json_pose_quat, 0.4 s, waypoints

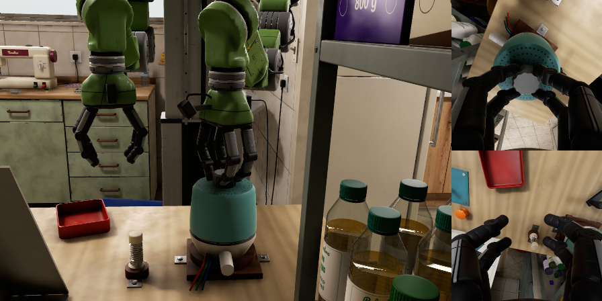R 535 -202 184, 0 0 -100, -25 97 0, 48, tips 18 -32 146, 18 32 146, -18 32 146, -18 -32 146. L 606 -1 167, 0 0 -100, -86 -50 0, 17, tips 20 15 145, 18 -18 145, -18 -15 145, -18 15 145. Base. Camera 1284 -79 409, -95 11 -28, 11 99 2
{"right": {"position": [0.535, -0.202, 0.184], "rotation": [0.002, -0.127, 0.992, -0.002], "gripper": 0.048, "thumb": [0.018, -0.032, 0.146], "index": [0.018, 0.032, 0.146], "middle": [-0.018, 0.032, 0.146], "ring": [-0.018, -0.032, 0.146]}, "left": {"position": [0.606, -0.001, 0.167], "rotation": [0.001, -0.867, 0.499, -0.002], "gripper": 0.017, "thumb": [0.020, 0.015, 0.145], "index": [0.018, -0.018, 0.145], "middle": [-0.018, -0.015, 0.145], "ring": [-0.018, 0.015, 0.145]}, "base": [0.000, 0.000, 0.000]}

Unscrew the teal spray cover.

{"right": {"position": [0.534, -0.202, 0.183], "index": [0.018, 0.032, 0.147], "middle": [-0.018, 0.032, 0.147], "ring": [-0.018, -0.032, 0.147]}, "left": {"position": [0.606, -0.001, 0.169], "rotation": [0.000, -0.879, 0.477, -0.002], "gripper": 0.020, "thumb": [0.020, 0.017, 0.146], "index": [0.018, -0.019, 0.146], "middle": [-0.018, -0.017, 0.145], "ring": [-0.018, 0.017, 0.145]}}
